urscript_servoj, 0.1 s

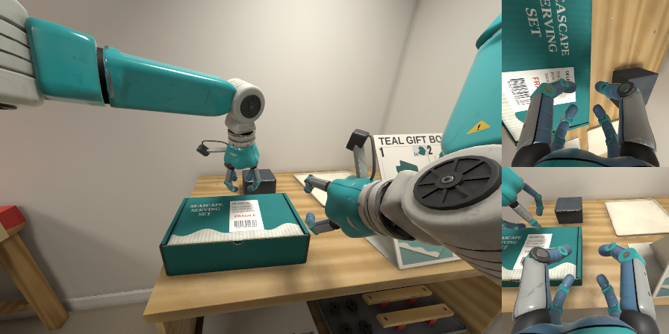R joints 93 38 -124 136 11 -94 -84, 425 -172 163, 86 0 -50, -36 -69 -62, 56, tips 0 -35 123, 34 0 123, 0 35 123, -34 0 123. L joints 83 8 -76 53 67 -74 -71, 575 -26 139, 31 -1 -95, 67 71 22, 40, tips 0 28 123, 27 0 123, 0 -26 122, -26 0 122. Torso joints 552. Base. Camera 169 -10 336, 93 -9 -35, -10 -100 0
servoj([1.6210, 0.6635, -2.1608, 2.3685, 0.1908, -1.6399, -1.4590]) # right
rq_move(141) # right
set_thumb([0.000, -0.035, 0.123]) # right
set_index([0.034, 0.000, 0.123]) # right
set_middle([0.000, 0.035, 0.123]) # right
set_ring([-0.034, 0.000, 0.123]) # right
servoj([1.4440, 0.1340, -1.3223, 0.9294, 1.1625, -1.2885, -1.2372]) # left
rq_move(173) # left
set_thumb([0.000, 0.028, 0.123]) # left
set_index([0.027, 0.000, 0.123]) # left
set_middle([0.000, -0.026, 0.122]) # left
set_ring([-0.026, 0.000, 0.122]) # left
set_torso([0.552])
set_base([0.000, 0.000, 0.0000])

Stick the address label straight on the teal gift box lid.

set_thumb([0.000, -0.034, 0.123]) # right
set_ring([-0.035, 0.000, 0.123]) # right
servoj([1.4133, 0.0651, -1.3352, 0.8072, 1.1402, -1.2257, -1.2809]) # left
rq_move(166) # left
set_thumb([0.000, 0.029, 0.123]) # left
set_index([0.029, 0.000, 0.124]) # left
set_middle([0.000, -0.029, 0.123]) # left
set_ring([-0.028, 0.000, 0.123]) # left
set_base([0.000, 0.000, 0.0001])
